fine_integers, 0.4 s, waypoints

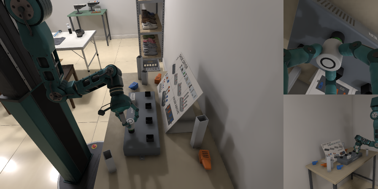R 367 -23 124, 28 -9 -96, -18 97 -14, 32, tips 0 -23 151, 20 11 151, -23 13 151. Base. Camera 553 -496 689, -19 76 -62, 98 20 -6
36683,-2296,12426,-2855,28500,-1698,3186,0,-2320,15061,1956,1129,15085,-2330,1345,15129,0,0,0

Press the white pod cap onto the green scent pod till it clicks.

36784,-2273,11373,-2886,28726,-1648,1701,-50,1013,13012,-1644,-571,12385,1868,-1454,11332,7,0,4
